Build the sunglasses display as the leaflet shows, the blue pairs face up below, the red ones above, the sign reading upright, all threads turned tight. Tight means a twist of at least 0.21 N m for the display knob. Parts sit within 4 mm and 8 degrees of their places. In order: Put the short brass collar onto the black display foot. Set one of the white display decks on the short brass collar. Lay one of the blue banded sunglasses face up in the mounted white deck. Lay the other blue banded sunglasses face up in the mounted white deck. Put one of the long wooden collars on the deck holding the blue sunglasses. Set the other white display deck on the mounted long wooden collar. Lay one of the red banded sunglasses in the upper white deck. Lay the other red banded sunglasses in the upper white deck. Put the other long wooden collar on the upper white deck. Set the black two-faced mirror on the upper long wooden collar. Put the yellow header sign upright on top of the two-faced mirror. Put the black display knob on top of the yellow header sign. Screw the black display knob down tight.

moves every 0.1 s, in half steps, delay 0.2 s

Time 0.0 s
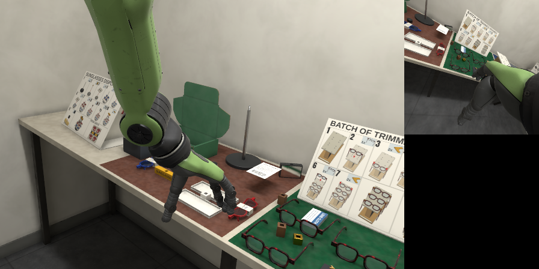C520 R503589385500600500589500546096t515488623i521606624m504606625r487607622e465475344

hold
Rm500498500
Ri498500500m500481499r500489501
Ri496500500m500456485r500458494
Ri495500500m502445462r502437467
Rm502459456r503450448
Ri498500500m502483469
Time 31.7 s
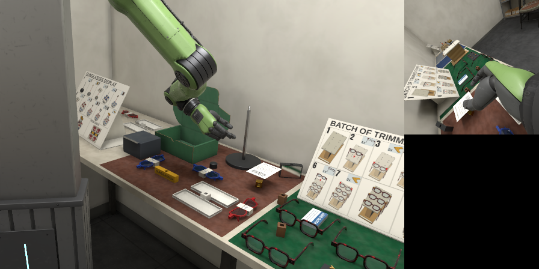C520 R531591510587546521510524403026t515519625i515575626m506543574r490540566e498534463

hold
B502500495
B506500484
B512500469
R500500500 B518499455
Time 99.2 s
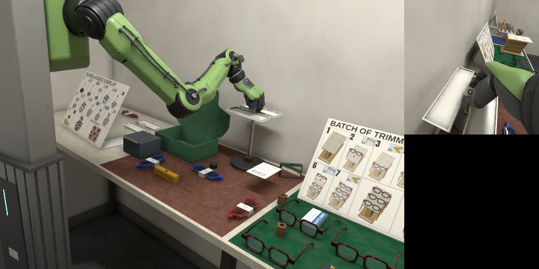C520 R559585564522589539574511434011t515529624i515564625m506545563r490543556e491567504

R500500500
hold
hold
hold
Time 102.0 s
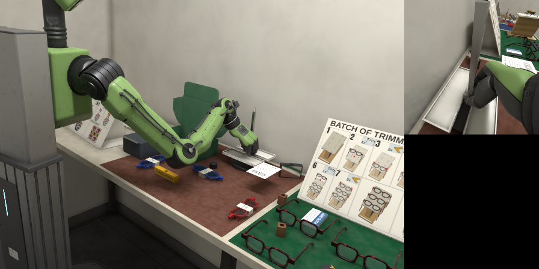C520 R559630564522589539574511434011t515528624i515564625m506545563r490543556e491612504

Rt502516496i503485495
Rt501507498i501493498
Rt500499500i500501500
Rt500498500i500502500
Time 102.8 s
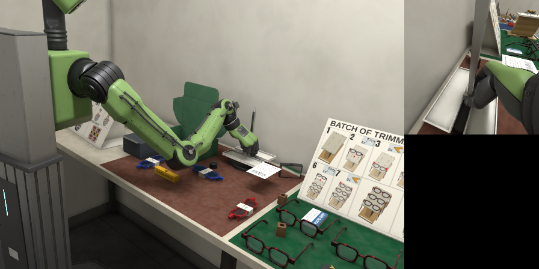C520 R559631564522589539574511434015t515526624i515567625m506545563r490543556e491613504

Rm500499509r500499505
Ri500502500r500499505
Rm500501504r500499505
Rr500499504
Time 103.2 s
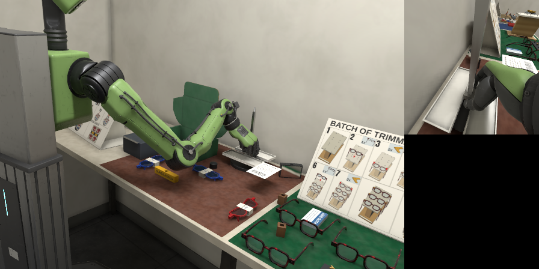C520 R559631564522589539574511434023t514520624i515573625m506543571r490542561e491613504

Rm500500502
hold
Rm500500501
hold
R500496502
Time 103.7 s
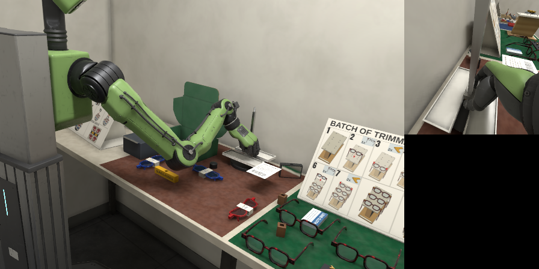C520 R559631564522589539574511434024t514520624i515574625m506543574r490541566e491613504

R500484502e500486500
R498472500e498472498
R498460500e500462498
R500452500e502458500
R500450500e502456500
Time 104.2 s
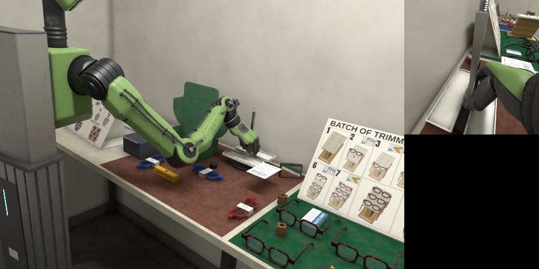C520 R558626564522589539574511434024t514520624i515574625m506543574r490541566e491608504

R500456500e500458498
R500456498e500458500
R500458498e500458500
R500458500e500458500
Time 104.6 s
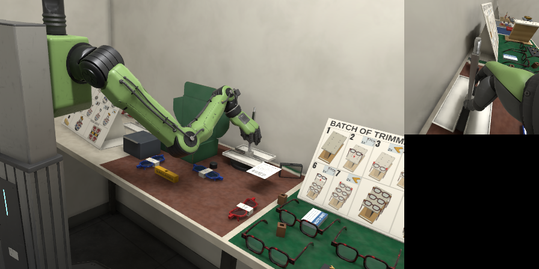C520 R559617564522589539574511434024t514520624i515574625m506543574r490541566e491600504

R500460500e500460500
R500460500e500460500
R500460500e498460498
R498458500e498458498
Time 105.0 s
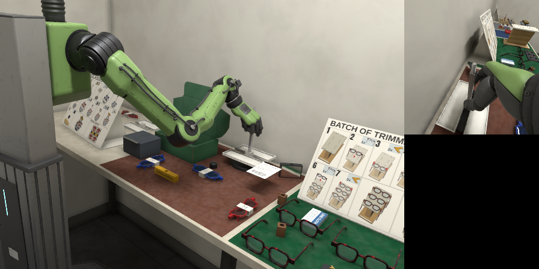C520 R559608564522589539574511434024t514520624i515574625m506543574r490541566e491591504

R498458500e498458498
R500456500e500458500
R500460500e500460500
R500466500e498462498
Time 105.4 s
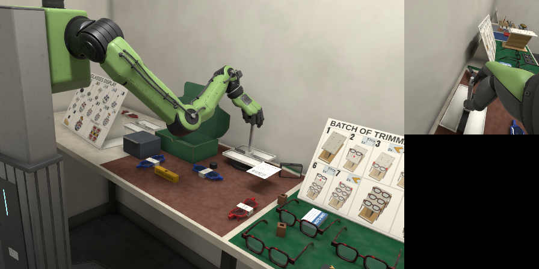C520 R559598564522589539574511434024t514520624i515574625m506543574r490541566e491582504

R500478500e496470497
R500490500
hold
hold
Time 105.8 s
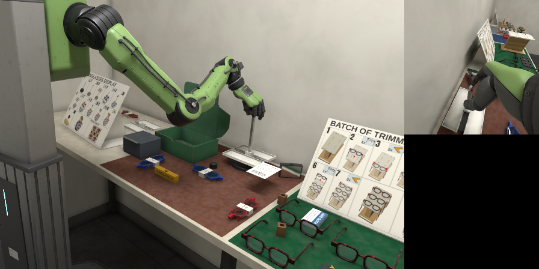C520 R559591564522589539574511434024t514520624i515574625m506543574r490541566e491573504

hold
hold
R483506479493492493500
R467516454486482487500
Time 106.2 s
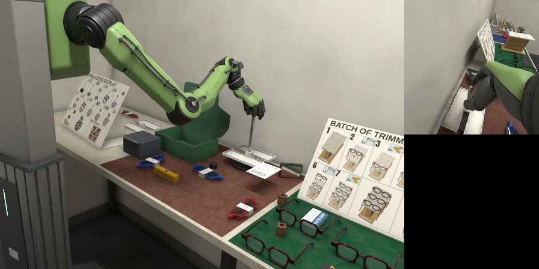C520 R559591564522589539574511434024t514520624i515574625m506543574r490541566e491573504

R459526428476478486500
R460534410470478487500
R460540402466476488500
R458540402463474492500
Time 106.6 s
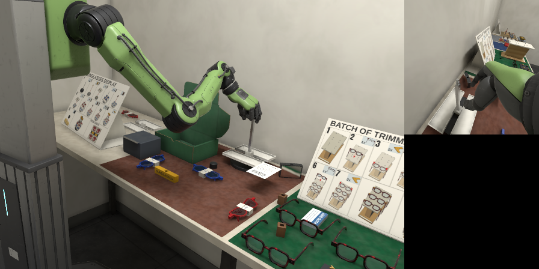C520 R553594554525591532581498442024t514520624i515574625m506543574r490541566e489575490

R455538407461470493500
R454538413460464497500
R452538421460462499500
R455538430461460504500
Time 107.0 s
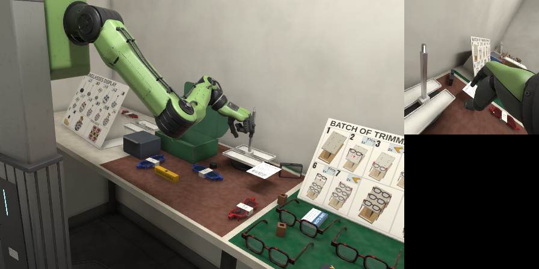C520 R544603532528595512590478463024t514520624i515574625m506543574r490541566e487567463

R457542440464458508500
R458546448468458511500
R461550453469458515500
R465554458471458517500
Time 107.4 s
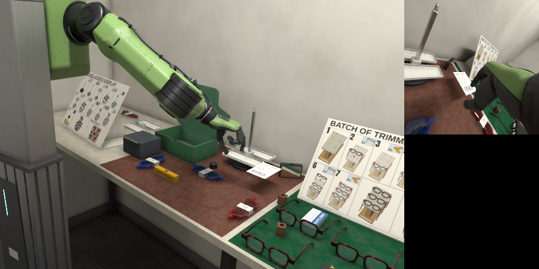C520 R534612513526596491596474505024t514520624i515574625m506543574r490541566e492542447

R472556461476456520500
R482556462480458523500e531442521
R493550470484464522500e521464520
R500538476489474516500e521472522
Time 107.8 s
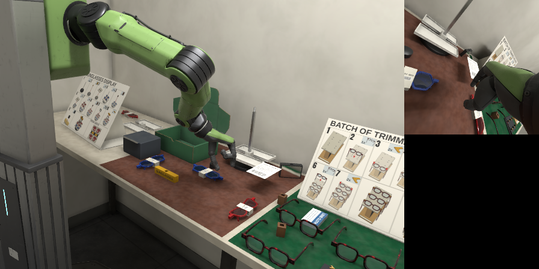C520 R528622505520596479593488536024t514520624i515574625m506543574r490541566e498530448

R502520486494486509500
hold
R500500502
R498500500500500500500
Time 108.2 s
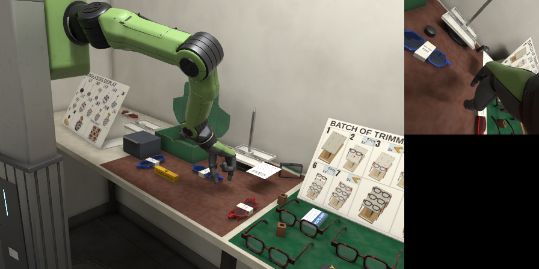C520 R527630499513596474584503555024t514520624i515574625m506543574r490541566e501525452

hold
B500500501
B500500511
B500500528
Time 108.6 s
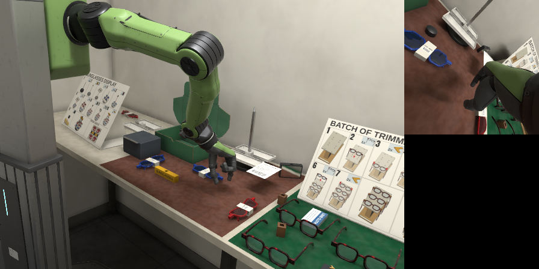C520 R527630499513596474584503555024t514520624i515574625m506543574r490541566e501525452

R499498504 B500500544
B500500549
B500500541
B500500524
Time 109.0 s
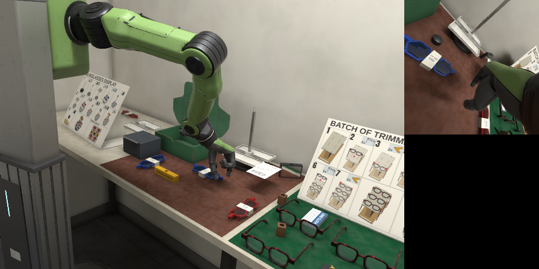C520 R527630513516596476578503563024t514520624i515574625m506543574r490541566e506525466

hold
R499500496
hold
hold
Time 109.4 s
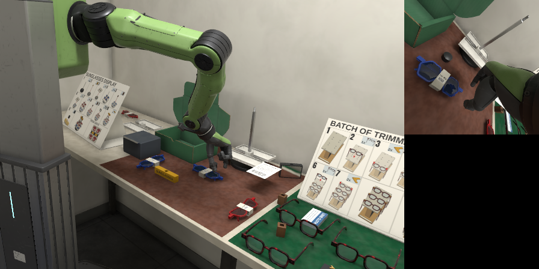C520 R526630522517596477574503567024t514520624i515574625m506543574r490541566e508524471

R501500503
hold
hold
R499498502t501495500i500505500
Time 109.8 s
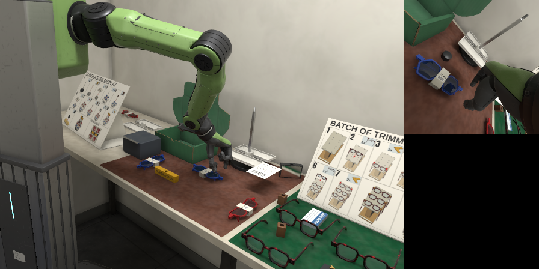C520 R526630522517596477574503567024t514520624i515574625m506543574r490541566e508525471

R498498506t501487500i500513500
Rt500486500i500514500e503496505
Rt500490500e499500497
R500498500e497500495
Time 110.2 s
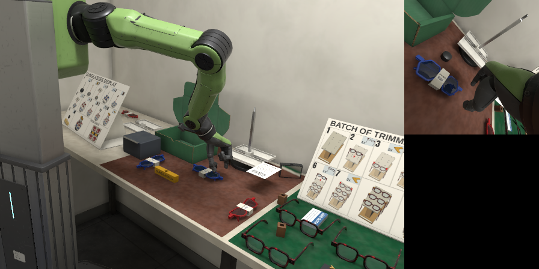C520 R526630522517596477574503567032t515515624i515579625m506543574r490541566e508524472

Re497500495
hold
R499502502501500503500
R494506511506498506500
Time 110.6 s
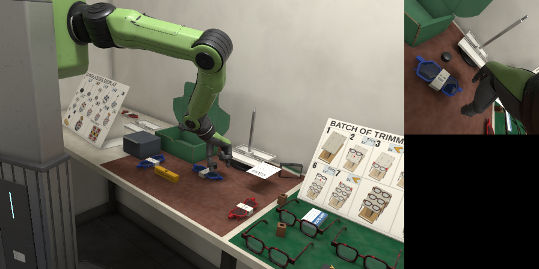C520 R526630522517596477574503567046t515505624i515589625m506543574r490541566e508524472

R490512518513496513500
R485520520520496517500
R482526521523496520500
R485530520526496517500
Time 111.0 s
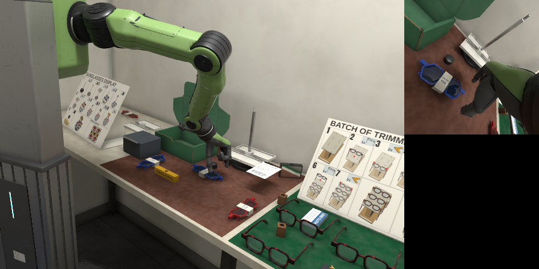C520 R524632525512598482573504568046t515505624i515589625m506543574r490541566e507525470

R489534515525496513500
R491530509519498506500
R494522504510498501500
R499512504
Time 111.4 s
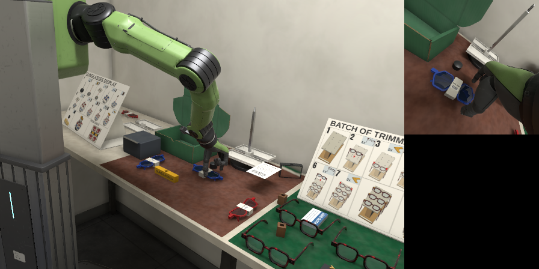C520 R521638529500600499571501571046t515505624i515589625m506543574r490541566e499537460

R501504503502500501500
R500500500
hold
Rt500505500i500495500
